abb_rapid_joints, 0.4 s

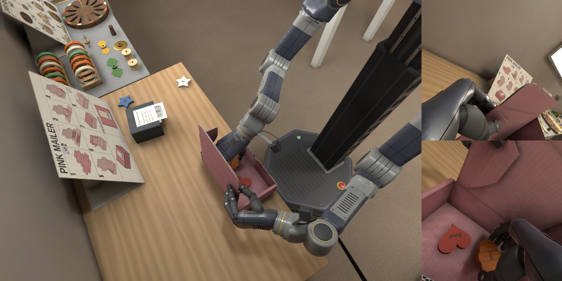R joints 10 28 -49 89 -2 -78 40, 526 -38 44, 0 0 -100, 100 2 0, 55, tips 14 12 125, 21 83 125, 4 81 125, -12 78 121, -27 78 109. L joints 8 28 3 70 77 -67 6, 603 76 183, -2 -99 -17, -100 2 0, 3, tips 14 -29 124, 21 -47 125, 4 -47 125, -12 -47 121, -28 -49 109. Torso joints 597. Base. Camera 728 247 832, -21 -44 -87, -87 50 -5
T_ROB_R: MoveAbsJ [10.3,28.1,-49.0,88.8,-2.1,-78.2,39.7], vmax, fine, tool0;
T_ROB_R: g_MoveTo 55.3;
T_ROB_R: Set_thumb [14.4,11.6,124.6];
T_ROB_R: Set_index [21.3,82.8,125.4];
T_ROB_R: Set_middle [3.9,81.1,125.4];
T_ROB_R: Set_ring [-12.5,77.7,121.3];
T_ROB_R: Set_little [-27.4,77.8,109.3];
T_ROB_L: MoveAbsJ [8.1,28.1,3.3,69.8,76.7,-66.7,5.7], vmax, fine, tool0;
T_ROB_L: g_MoveTo 2.7;
T_ROB_L: Set_thumb [13.6,-29.3,124.4];
T_ROB_L: Set_index [20.9,-47.2,124.5];
T_ROB_L: Set_middle [3.8,-46.7,124.8];
T_ROB_L: Set_ring [-12.3,-47.2,121.3];
T_ROB_L: Set_little [-27.7,-48.6,109.3];
Set_torso [597.4];
Set_base [0.0,0.0,0.0];

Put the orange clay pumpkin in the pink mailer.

T_ROB_R: MoveAbsJ [10.8,25.6,-49.4,85.6,-4.0,-73.0,40.1], vmax, fine, tool0;
T_ROB_R: g_MoveTo 40.4;
T_ROB_R: Set_thumb [15.4,32.6,121.6];
T_ROB_R: Set_index [21.0,71.8,124.5];
T_ROB_R: Set_middle [3.7,72.8,124.3];
T_ROB_R: Set_ring [-12.5,75.7,121.3];
T_ROB_R: Set_little [-27.4,77.6,109.3];
T_ROB_L: MoveAbsJ [8.1,28.1,3.4,69.6,76.6,-66.7,5.6], vmax, fine, tool0;
T_ROB_L: g_MoveTo 0.2;
T_ROB_L: Set_thumb [10.9,-43.4,120.4];
T_ROB_L: Set_index [20.3,-42.3,123.3];
T_ROB_L: Set_middle [4.8,-38.9,120.1];
T_ROB_L: Set_ring [-12.6,-46.1,120.7];
T_ROB_L: Set_little [-27.8,-48.6,109.3];
